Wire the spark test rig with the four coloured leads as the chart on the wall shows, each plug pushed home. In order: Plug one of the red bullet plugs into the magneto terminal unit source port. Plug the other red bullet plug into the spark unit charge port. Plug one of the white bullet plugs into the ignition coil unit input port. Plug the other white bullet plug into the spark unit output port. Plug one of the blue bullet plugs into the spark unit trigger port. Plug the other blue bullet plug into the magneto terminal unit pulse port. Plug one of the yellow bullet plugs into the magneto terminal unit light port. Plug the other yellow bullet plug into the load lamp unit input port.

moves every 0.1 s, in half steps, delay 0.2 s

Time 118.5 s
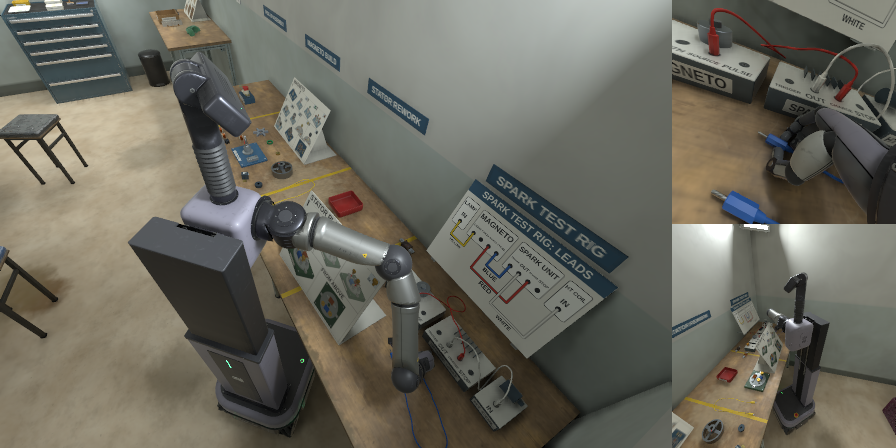C547 R567747344490588546598500522004t515526590i515549592m506536562r492534555e538656366

Rt501510495i502492495m500500497
Rt500506498i501494498m500500497r500500498
Rr500500498
Rt501506498m500500497r500500498
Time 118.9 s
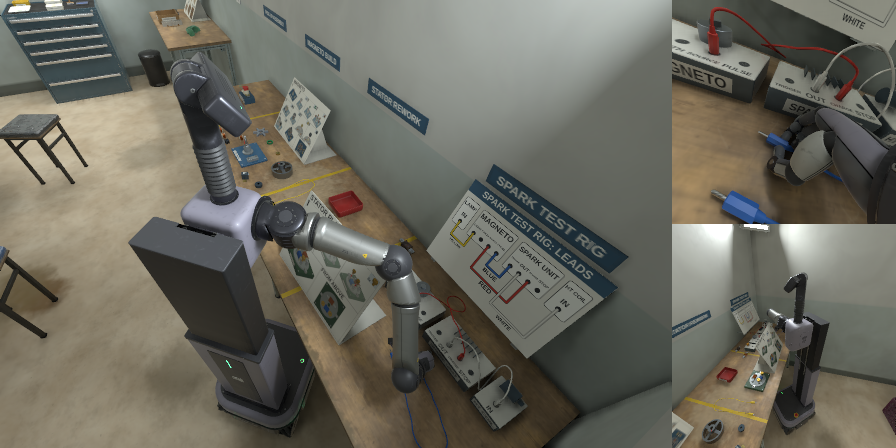C547 R567748344490588546598500522002t515528589i516547590m506536559r492534553e538656365

Rr500500498
hold
R497498501498498499500m500500498r500501498
R495490502494488490500
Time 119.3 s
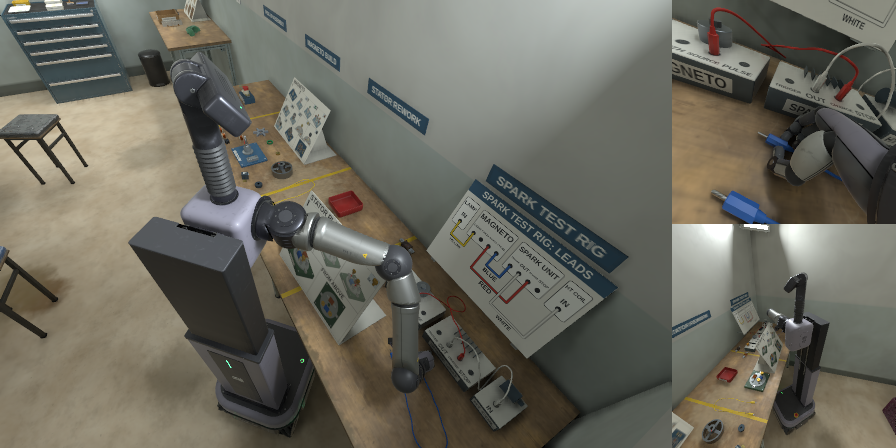C547 R567748344490588546598500522002t515527590i515548591m506537555r492534550e538656365

R495478502490478480500
R496468505483466467500m500501499r500501498
R499462506478458458500
R506460512474450452500
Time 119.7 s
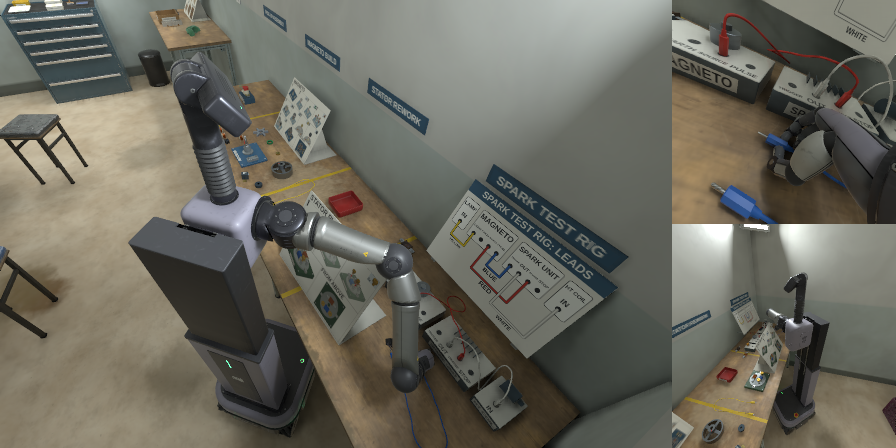C547 R567746344492590542595494530002t515527590i515548591m506537554r492535548e538656366

R511460514471448450500
R516462517470450448500
R523462522468452447500
R526462524468452447500t501507497i502492496
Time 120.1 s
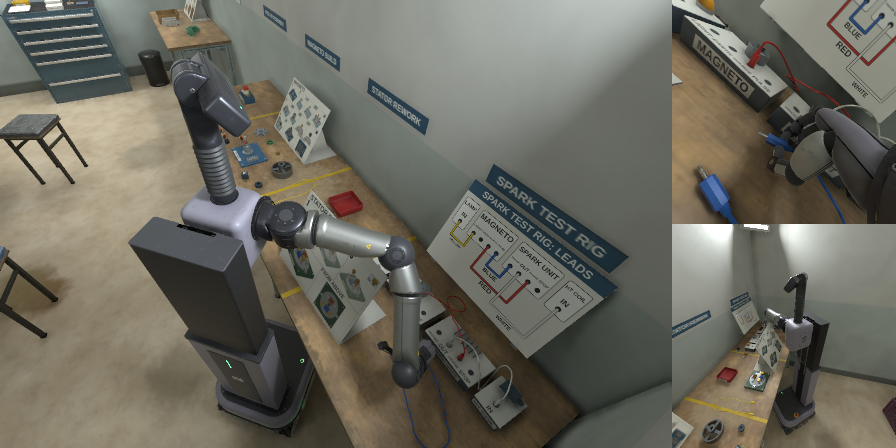C547 R568739345509596527578477558003t515527590i515548591m506537553r492536547e540654371

R529462527467454444500t500506498i501493497
R533462529468456442500t500508497i501492496
R533462529466458441500t501509496i501490494
R534460530466460441500t502511495i503489493
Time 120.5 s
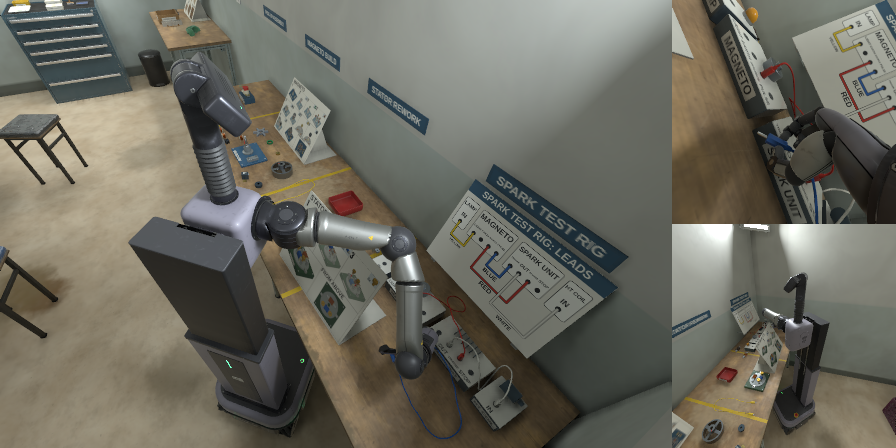C547 R574733349534593513550470582003t515527590i516548592m506537553r492536547e541653378

R534458530464464441500t502510495i502491494
R534460530465466439500t501511495i502490494e503488530
R531462528465470439500t501513494i502488493
R527470527468474442500t501511495i502489494
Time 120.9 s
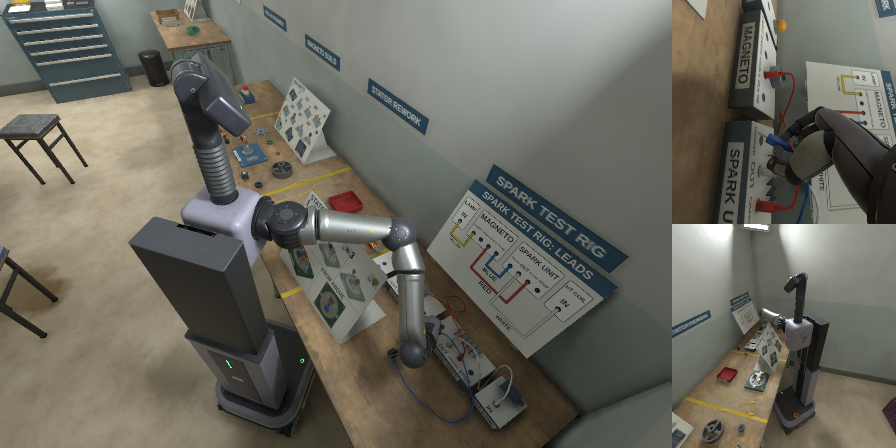C547 R581726353562578506519477595002t515527590i516547591m506537553r492536547e542651384

R520478523473478447500t501507497i499494496m500501499r500501500
R514490518478484454500t501506498i500494497
R509498513484488464500
R504502506491492478500
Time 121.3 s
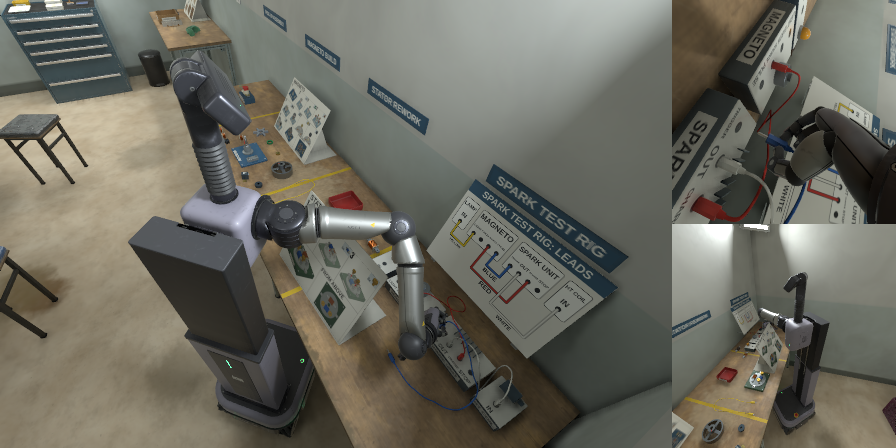C547 R587720357584555504499493600003t515527590i515547591m506538553r492536547e542650389

hold
hold
R498498504
hold
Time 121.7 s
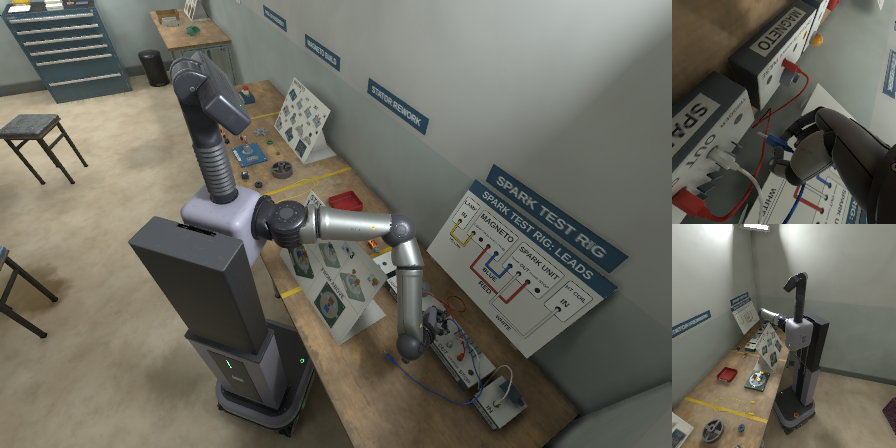C547 R588720358590544506494500600003t515527590i515547592m506538552r492537547e542651388

hold
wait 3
R499512502504500502500
R500524500507500503500
R500532500509500504500
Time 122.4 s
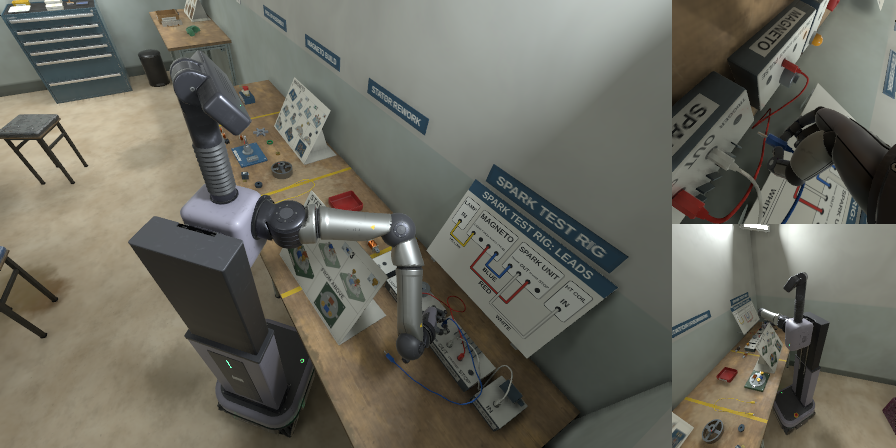C547 R588720358590544506494499600003t515527590i515547592m506538552r492537547e542651388

R498528499
R497518501
hold
hold
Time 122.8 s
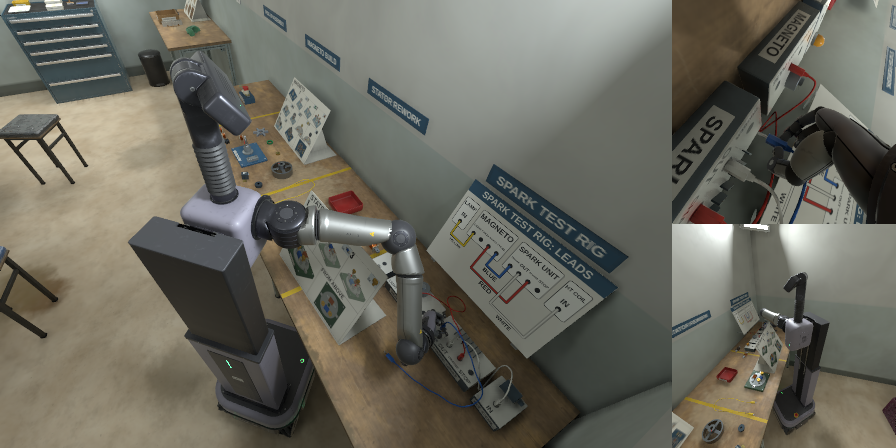C547 R588726358589545508494495600003t515527590i515547592m506538552r492537547e542652383

hold
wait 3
R499500502499500502500
R499506502
R500508500
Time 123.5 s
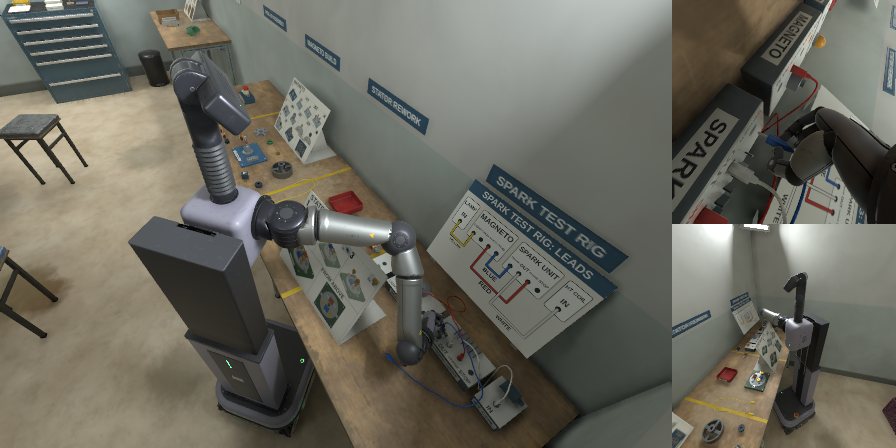C547 R588726358589545508494495600003t515527590i515547592m506538552r492537547e542653382

R498508499
R497506501
R497508501
R497508501
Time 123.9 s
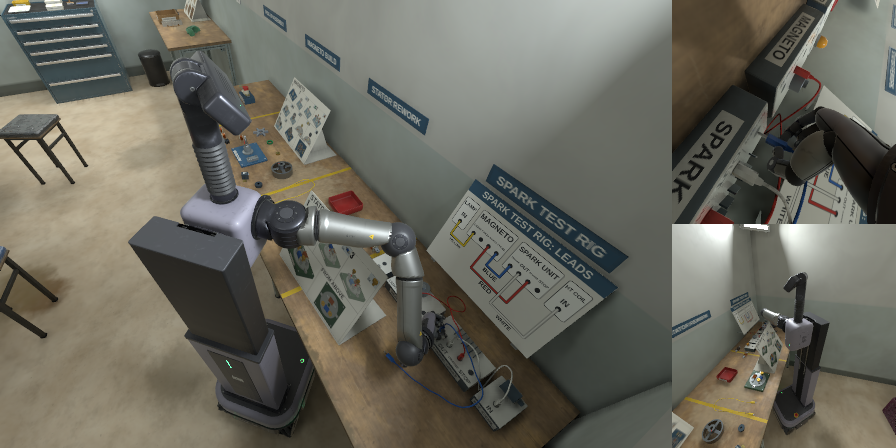C547 R588728358588546508494495600003t515527590i515547592m506538552r492537547e542653381

R499508502
R499508502
R499508502t502508496i501492495
R499508502t503510495i502491494
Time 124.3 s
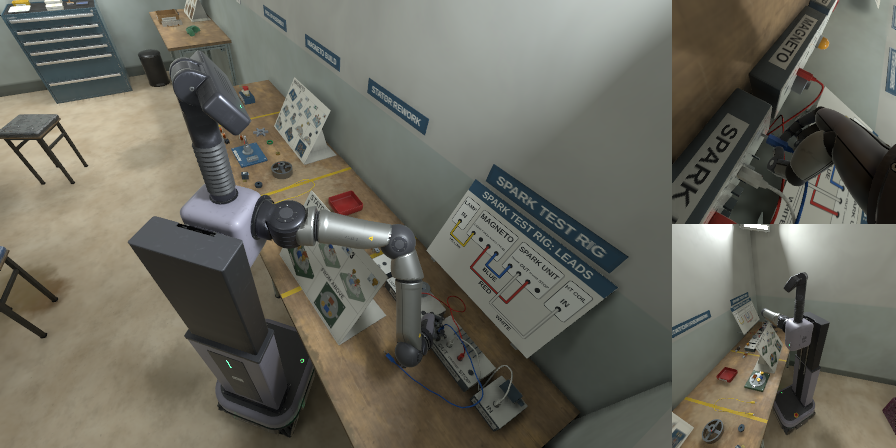C547 R588729358588546508494495600003t514527590i515547592m506538552r492537547e542653380

R499506502t503511495i502489494
R499506502t503513494i503488493
Rt503514493i502487492
Rt503515493
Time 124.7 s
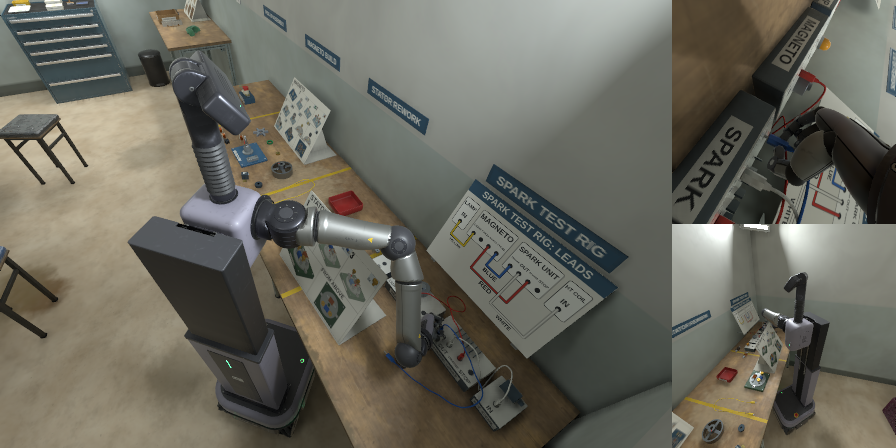C547 R588730358588546508494495600003t514528590i517547591m506538552r492537547e541653379

hold
hold
Rt502507497i501493496
R500500500t500499500i500499500
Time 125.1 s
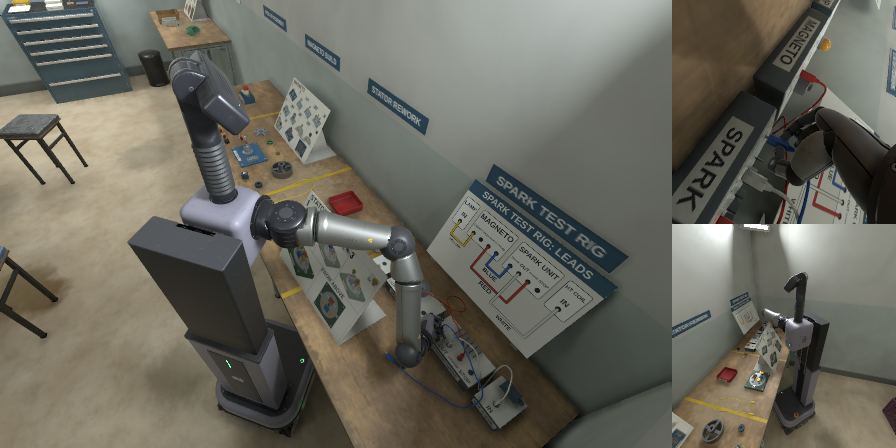C547 R588730358588546508494495600002t514528590i516547591m506538552r492537547e541654379

Rt500498500i500501500
R500498500t500497500i500502500
R498496499t500497501i500503500
R498490499t500498500
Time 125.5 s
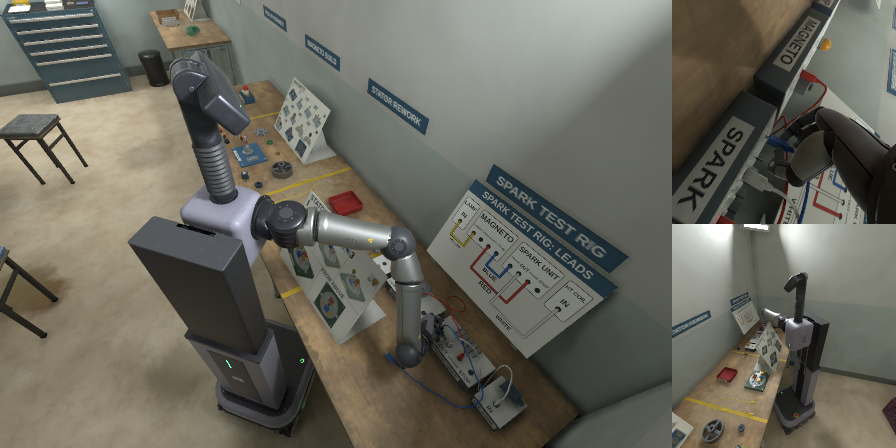C547 R588731358588546508494495600005t513526590i515549591m506538552r492537547e541654379

R497484501t500500499
R499478502t501501499
R499480502
R499484502t501501501i500502500m500499504r500499503
